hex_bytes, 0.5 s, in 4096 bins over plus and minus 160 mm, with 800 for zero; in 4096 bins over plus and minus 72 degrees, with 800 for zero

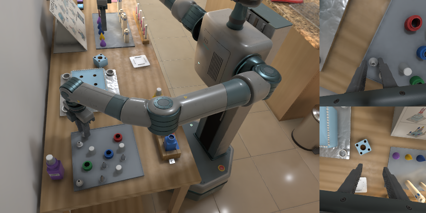R -231 699 1149, 0 100 0, -20 0 98, 56. L -248 881 594, 0 100 0, 77 0 -64, 31. Base. Camera 1767, 7 75 65, 100 -9 0

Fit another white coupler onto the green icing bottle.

8008008008008008008FA80480481C800800800FEF800800800
